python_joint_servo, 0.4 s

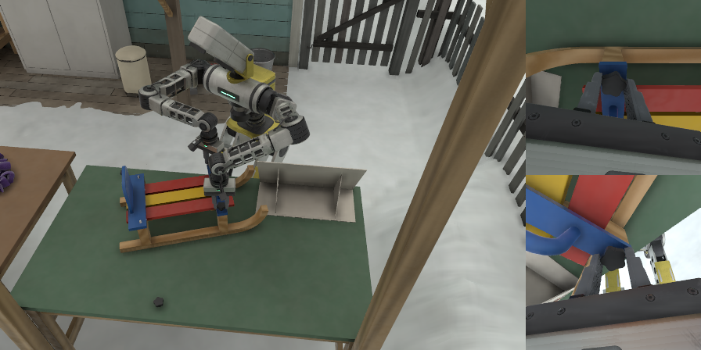R joints 94 2 -91 102 -87 88 95, 321 74 166, 0 0 -100, 7 -100 0, 33. L joints -61 136 50 95 110 -71 -103, 475 260 166, 0 0 -100, 60 -80 0, 32. Torso joints 330. Base. Camera 1222 979 1318, -59 -42 -69, -60 80 2
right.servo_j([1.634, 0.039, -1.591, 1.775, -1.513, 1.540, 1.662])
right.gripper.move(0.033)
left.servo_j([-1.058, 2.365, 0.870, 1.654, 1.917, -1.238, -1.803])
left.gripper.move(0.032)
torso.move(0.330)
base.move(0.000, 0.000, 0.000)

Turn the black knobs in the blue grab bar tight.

right.servo_j([1.647, 0.039, -1.602, 1.775, -1.502, 1.528, 2.350])
right.gripper.move(0.045)
left.servo_j([-1.057, 2.365, 0.870, 1.655, 1.918, -1.239, -1.803])
left.gripper.move(0.028)
